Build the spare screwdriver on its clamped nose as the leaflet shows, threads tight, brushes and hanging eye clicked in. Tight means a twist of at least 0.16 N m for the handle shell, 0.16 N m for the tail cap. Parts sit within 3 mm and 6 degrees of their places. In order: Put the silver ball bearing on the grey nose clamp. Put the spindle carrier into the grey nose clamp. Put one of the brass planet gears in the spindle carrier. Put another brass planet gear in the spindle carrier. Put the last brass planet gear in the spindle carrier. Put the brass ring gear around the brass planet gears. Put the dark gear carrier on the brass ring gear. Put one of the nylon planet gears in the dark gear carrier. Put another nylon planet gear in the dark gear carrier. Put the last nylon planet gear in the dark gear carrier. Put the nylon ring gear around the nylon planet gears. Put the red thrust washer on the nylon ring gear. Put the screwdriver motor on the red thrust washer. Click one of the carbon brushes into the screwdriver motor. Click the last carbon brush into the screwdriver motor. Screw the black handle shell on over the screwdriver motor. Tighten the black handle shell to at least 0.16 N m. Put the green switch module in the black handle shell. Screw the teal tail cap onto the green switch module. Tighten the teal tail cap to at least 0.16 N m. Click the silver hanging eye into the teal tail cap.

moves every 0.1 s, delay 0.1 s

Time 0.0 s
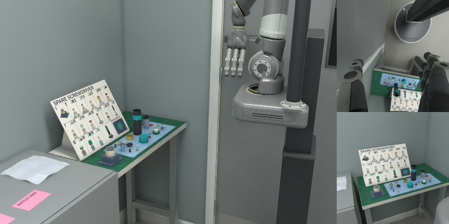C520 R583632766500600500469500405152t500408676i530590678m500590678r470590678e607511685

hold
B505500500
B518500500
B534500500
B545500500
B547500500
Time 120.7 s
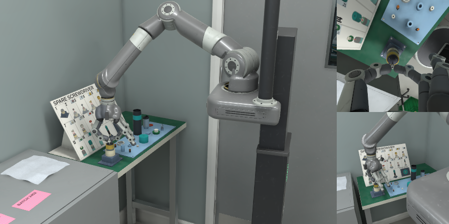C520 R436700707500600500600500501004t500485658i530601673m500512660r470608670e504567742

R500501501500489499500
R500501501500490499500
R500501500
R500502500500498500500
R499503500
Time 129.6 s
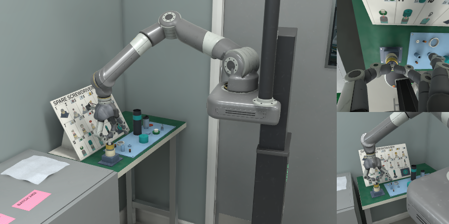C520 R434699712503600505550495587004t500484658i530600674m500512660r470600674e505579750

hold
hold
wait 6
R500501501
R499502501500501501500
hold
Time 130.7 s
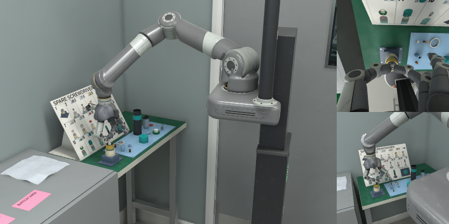C520 R434700712502600505550495586004t500484658i530600674m500512660r470600674e505579750

R500502500
R500503500
R500503500
R500503500
R500504500
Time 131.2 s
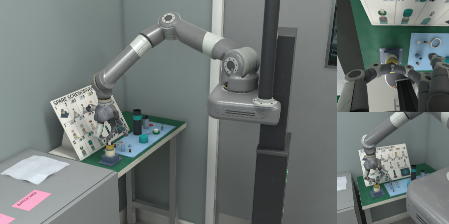C520 R434701712502600505551495586004t500484658i530600674m500512660r470600674e505580750

R500504500
hold
hold
R500500500
hold
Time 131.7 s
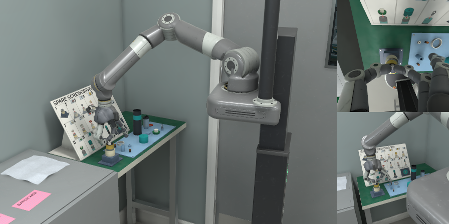C520 R434703712502600505551495586004t500484658i530600674m500512660r470600674e504580750

hold
Rt500502499m500498499
Rt500499500m500499500
Rt500498500m500502500
Rt500497500m500503500
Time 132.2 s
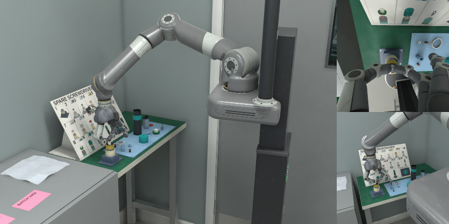C520 R434703712502600505551495586004t500484658i530600674m500511660r470600674e504581750

Rt500497500i500502499m500505500r500502499
Ri500513492r500513493
Ri500516490r500516490
Ri500516489r500515490
Ri500512491r500506495
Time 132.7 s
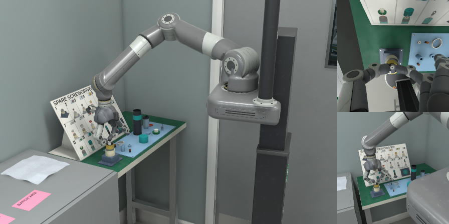C520 R434703712502600505551495586012t500481658i530613666m500516660r470614666e504581750

Ri500508493r500507495
Ri500505495r500505496
Ri500503497r500505496
Rr500506495
R500496500
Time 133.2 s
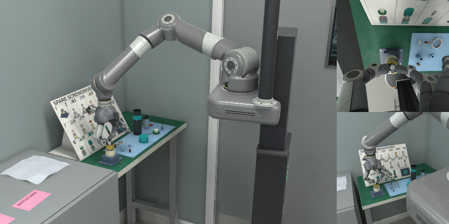C520 R434703712502600505551495586012t500481658i530624657m500516660r470621660e504581750

R500488502501501499500
R501489512501508499500
R501500528501520499500
R502512542502529498500e504506507
R501519548502533497500
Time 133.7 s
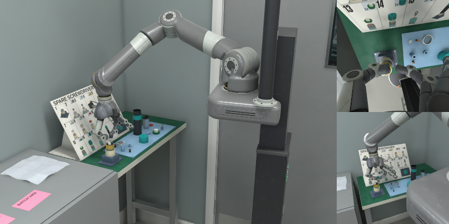C520 R434701720504600506567493574012t500481658i530624657m500516660r470623658e506578751

R501524545501532497500
R501528539501527498500
R502527527501518499500
R501521513501508500500
R500513503501502500500
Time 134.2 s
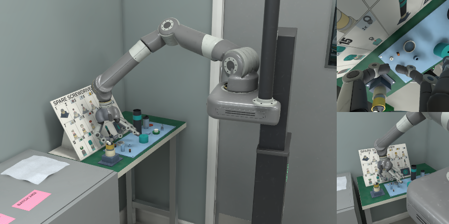C520 R435714740511599503593488534012t500481658i530624657m500516660r470623658e505587754

R500507500
R500503499
R500501499500500500500
hold
hold
hold
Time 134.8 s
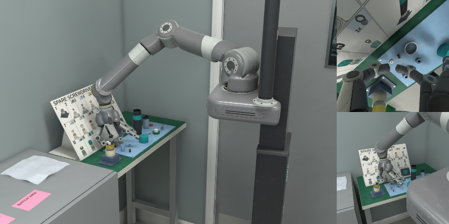C520 R435717740512599504594488533012t500481658i530624657m500516660r470623658e504590753

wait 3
R500507501
R501514501
R501515500
R500512500
R500507500
hold
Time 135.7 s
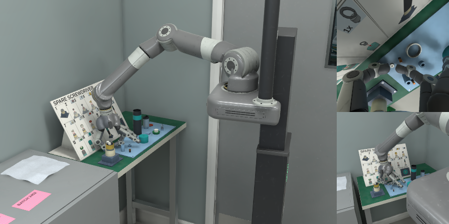C520 R435723741512599504593488533012t500481658i530624657m500516660r470623658e503594753

hold
Rt500504500m500496500
Rt500505500m500495500
hold
Rt500504500m500495500
Rt500499500m500499500
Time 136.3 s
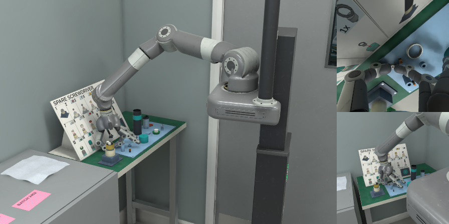C520 R435724741512599504593488533005t500485658i530624657m500513660r470623658e503594753

Rt500501499i500497503m500496498r500499501
Rt500501498i500494505m500496497r500495504
Rt500503498i500492506m500495497r500492507
Ri500492506m500495498r500492507
Ri500492506r500492506
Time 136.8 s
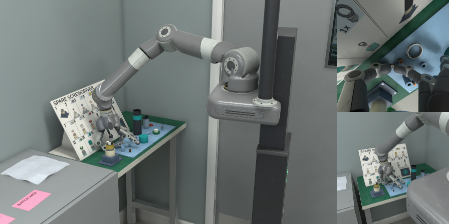C520 R435724741512599504593488533004t500484658i530620660m500512660r470620661e503594753

Ri500493505r500495504
Ri500492505
R500499500i500492505r500501499
R500497500
R500489500i500494504
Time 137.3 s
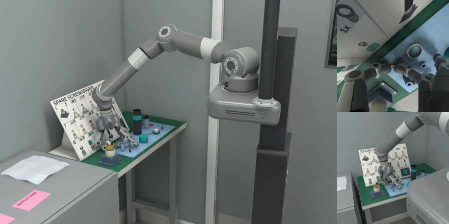C520 R435724741512599504593488533004t500484658i530607669m500512660r470610669e503594753

R500480500i500495503
R500465498500496500500
R501456493500489500500e510472502
R502460485500475500500e510476502
R503471479500463500500e507484501
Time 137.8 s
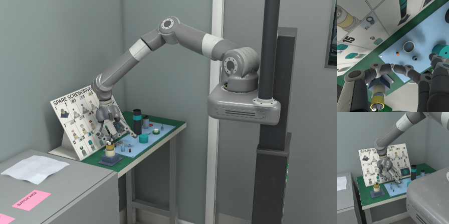C520 R435709739511599505591488541004t500484658i530601673m500512660r470607671e506584754

R502481475500457499500e505492501
R502488475500456499500e504498503
R503492475500457500500e503501504
R504493475500457500500e504502505
R503494475500457500500e504505506
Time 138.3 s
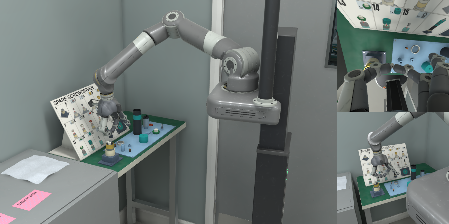C520 R436699728505599511543488590004t500484658i530601673m500512660r470607671e510579755

R503495475499457500500e504506506
R503496477499459500500e505507507
R503498480500464500500e503512507
R502505487500476500500
R501510494500489500500
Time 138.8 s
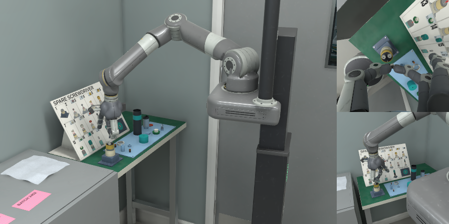C520 R438696714495599511464488593004t500484658i530601673m500512660r470607671e512583759

R500509497500496500500
R500504498
R501502500
hold
hold
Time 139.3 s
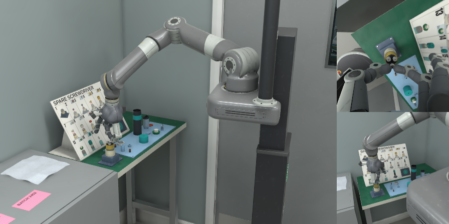C520 R438700711493599511449487585004t500484658i530601673m500512660r470607671e511586759

hold
hold
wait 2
R500500499500495499500
R500501499500490499500
R500501500501488499500
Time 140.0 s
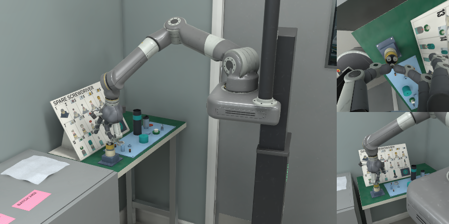C520 R438700711494599510445488582004t500484658i530601673m500512660r470607671e511586759

R501501500501489499500
R500501499
R500502500
R500503500
R500503500
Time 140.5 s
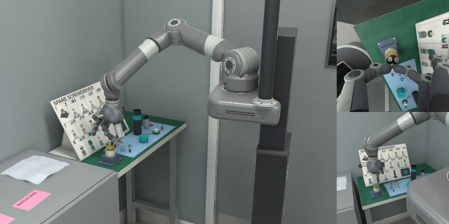C520 R438701711493599510435488575004t500484658i530601673m500512660r470607671e511588760

R500504500
R500504501500499500500
R500503501
R500502500
hold
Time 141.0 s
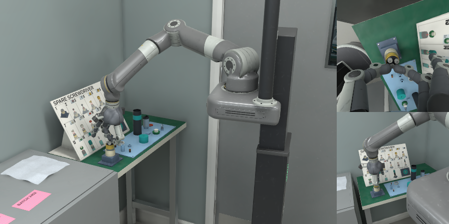C520 R438703712493599510434488574004t500484658i530601673m500512660r470607671e511589760

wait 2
Rt500502499m500497498r500503498
Rt500501500m500499500r500501499
Rt500499500m500501500r500501500
Rt500498500m500502500
Rt500496500m500504500r500502499
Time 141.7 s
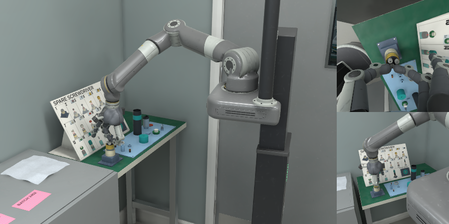C520 R438703711493599510434488575005t500484658i530601673m500512660r470605672e511589760

Rt500497500i500508496m500505500r500507495
Ri500515491r500512491
Ri500516489r500511492
Ri500514490r500511491
Ri500510492r500508494
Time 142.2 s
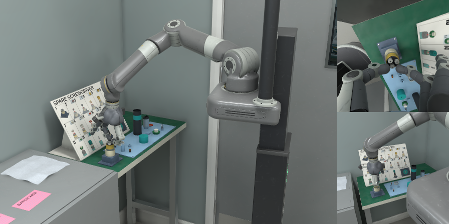C520 R438703711493599510434488575013t500481658i530615664m500517660r470618663e511589760

Ri500506495
Ri500502498r500504496
Ri500504496
R500499500e501501501
R500492500e502498501
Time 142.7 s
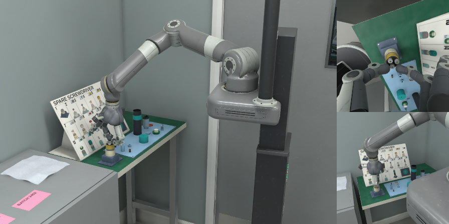C520 R438703711493599510434488575013t500481658i530621660m500517660r470624657e511589760

R501483500i500505496e504490501
R503470501e508480501
R506459502i500503497e513473502
R516455505498500499500e522469506
R526456507496500497500e531470511
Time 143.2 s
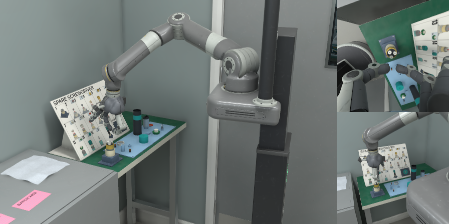C520 R440688712493599510434488574013t500481658i530625657m500517660r470625657e515581761

R533458509496500496500e536473513
R535460510496500496500e539474512
R533463509496500497500e539476510
R530467508496500497500e535480507
R523475506496500497500e526486504
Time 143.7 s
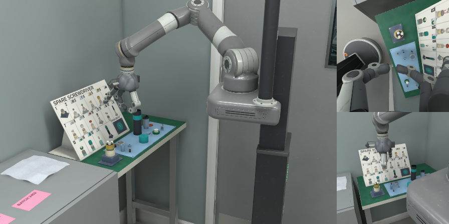C520 R458666717497600503434496575013t500481658i530625657m500517660r470625657e535566767

R515484504e517491502
R507492502499500498500e507496500
hold
hold
hold
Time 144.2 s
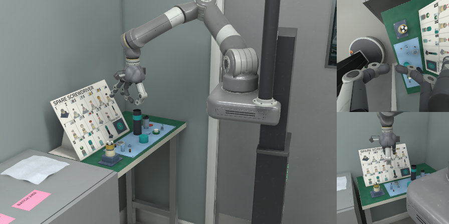C520 R464659718500600500434500575013t500481658i530625656m500517660r470625657e544561768

hold
R500501500
R499502500
R498504500501500501500e498498498
R497506501e497495496
R497508501501499502500e496495495
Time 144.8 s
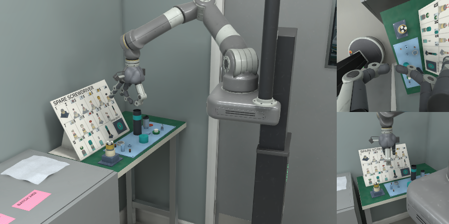C520 R463660718499600500434499575013t500481658i530625656m500517660r470625657e543561768

R495509501502498502500e496495496
R495511501502497503500e494494494
R494512502502497503500e494492492
R494514503503497504500e494492492
R493514503503496504500e493491491
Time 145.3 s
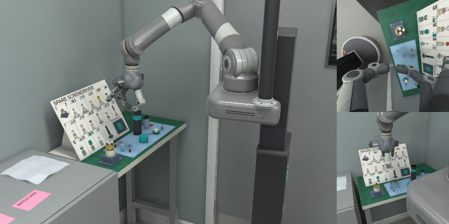C520 R460666719496600504431494572013t500481658i530625656m500517660r470625657e540558765

R492515504503495505500e493490489
R492515505503495505500e493489488
R492515505503494506500e493488487
R492514506504492506500e493487486
R493513507504491506500e493487485
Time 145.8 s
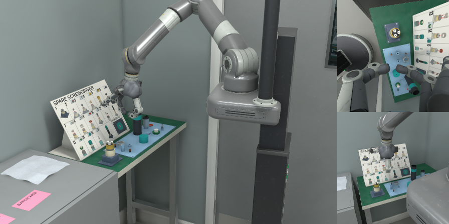C520 R455676722485598509425483563013t500481658i530625656m500517660r470625657e536552759

R492512507503491507500e494486484
R493511507503490507500e494485483
R494509507503488506500e495485482
R495506506502488506500e496484481
R497504506502487506500e497484480
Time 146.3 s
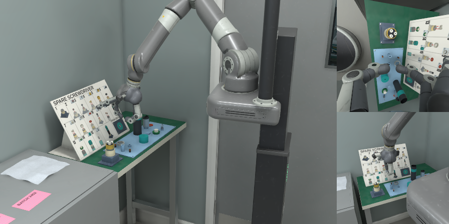C520 R451682726472595511416470546013t500481658i530625656m500517660r470625657e532545750

R499502505502486505500e497484480
R499500503501485505500e498485479
R499497500501484505500e499485478
R501495495501482505500e499485478
R501494491501479504500e498487479
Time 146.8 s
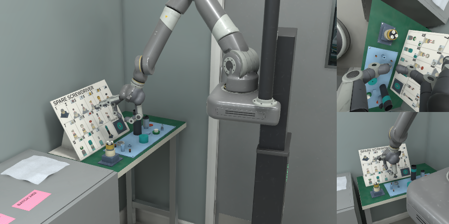C520 R450682727461592504410462522013t500481658i530625656m500517660r470625657e530537738

R500495492502478503500e497490482
R497497496504477502500
R496499498506476501500
R497499499507475501500
R500500499507476500500
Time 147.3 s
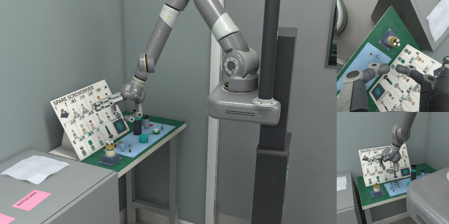C520 R449680724458590491413457475013t500481658i530625656m500517660r470625657e528532729

R503500501507476499500
R505501501507477498500
R507501503507478497500
R509501504506478497500
R510500506506479496500
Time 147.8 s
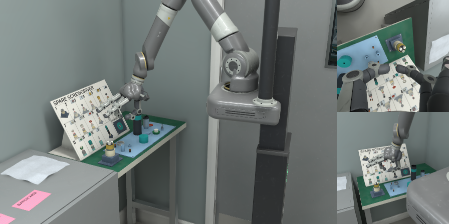C520 R451680724466593486433465434013t500481658i530625656m500517660r470625657e525531723

R512500508507481495500
R512500509507482495500
R513500509506482494500
R513499511506484494500
R512499512506485494500
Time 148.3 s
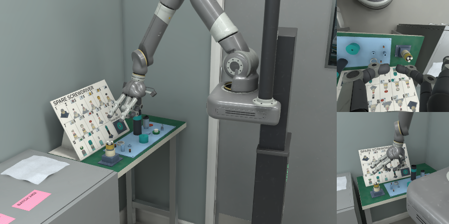C520 R459680729480597487459480411013t500481658i530625656m500517660r470625657e523530718

R513498512506486494500
R512498512505488494500
R511497512505489494500
R510497512505490495500
R508497510504491496500
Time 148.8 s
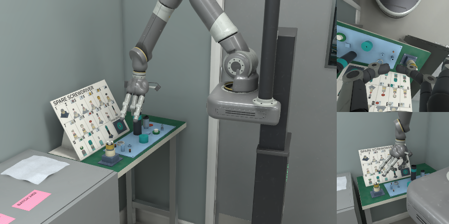C520 R465679736492599494482492402013t500481658i530625656m500517660r470625657e522530714

R507497509504493496500
R506497508503494496500
R505498507502495497500
R504498506502497498500
R503499504502498498500
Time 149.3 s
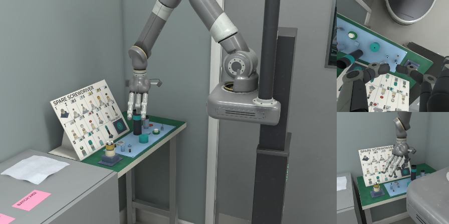C520 R469677740498600498493498400013t500481658i530625656m500517660r470625657e522529713

R501499501
hold
hold
R495508503t500497500m500502500
R488518506499500500500t500489500m500511500
